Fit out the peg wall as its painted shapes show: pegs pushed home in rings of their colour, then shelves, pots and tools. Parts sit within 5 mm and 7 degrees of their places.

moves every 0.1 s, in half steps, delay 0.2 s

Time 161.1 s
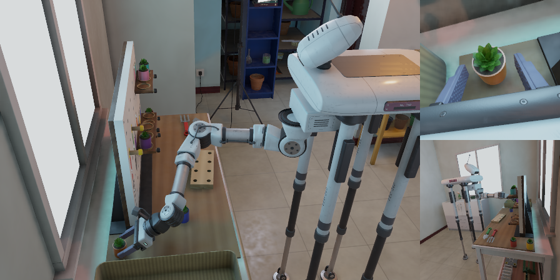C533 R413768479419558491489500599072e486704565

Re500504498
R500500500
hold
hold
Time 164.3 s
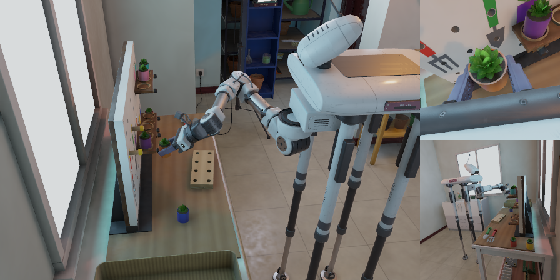C533 R448707553419557512515500599047e534678631

R475490610e577522537
R471496608
R469502607
R464510605
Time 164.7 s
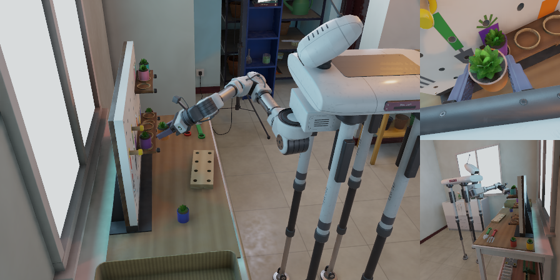C533 R444705577419557512515500599047e550684639

R460514602
R455518598
R453524594
R449530581
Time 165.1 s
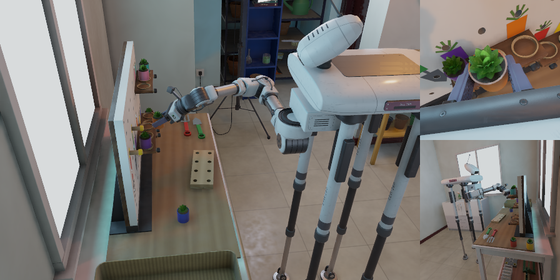C533 R434707603419557512515500599047e557691642

R451534560e484518498
R462528535
R474518515
R486508504
